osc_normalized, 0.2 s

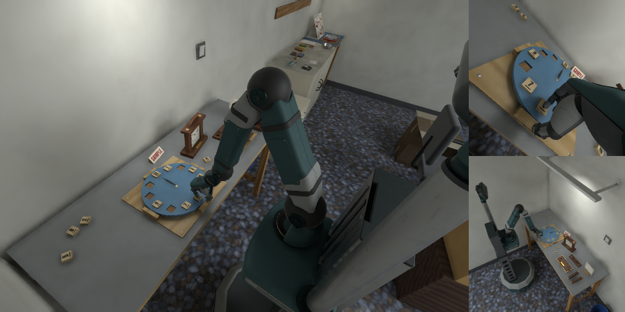R 438 -11 63, -12 -7 -99, 99 4 -12, 24, tips 15 18 124, 15 71 125, 7 43 74. Base. Camera 70 435 847, 34 -65 -68, -84 -54 9

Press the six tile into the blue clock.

[0.000, -0.005, 0.053, 0.000, 0.000, 0.000, 0.21, -0.002, -0.006, 0.000, 0.001, 0.030, -0.004, 0.000, 0.000, 0.000, 0.000, 0.000, 0.000]
